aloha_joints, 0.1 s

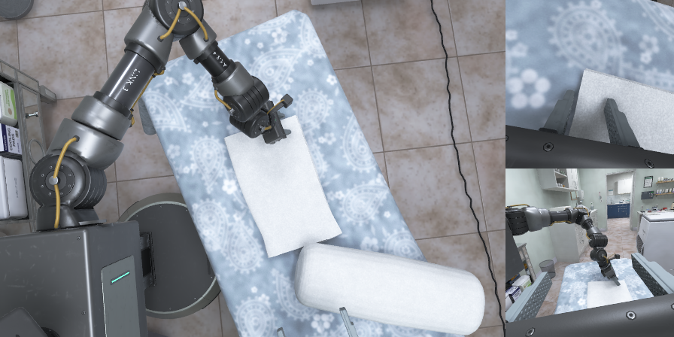R joints 67 39 -49 107 -43 37 -114, 479 -46 1175, -23 97 -7, 96 24 14, 110. L joints 87 60 -121 114 -40 -39 -34, 513 406 801, 49 7 -87, 24 -97 5, 42. Torso joints 715. Camera 393 186 1872, 1 9 -100, 99 -11 0
[1.524, 1.053, -2.114, 1.995, -0.698, -0.681, -0.592, 0.38, 1.173, 0.672, -0.857, 1.862, -0.743, 0.651, -1.986, 1.00, 0.715]

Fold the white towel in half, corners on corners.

[1.514, 1.053, -2.115, 1.988, -0.684, -0.682, -0.603, 0.38, 1.173, 0.672, -0.858, 1.860, -0.744, 0.652, -1.986, 1.00, 0.715]
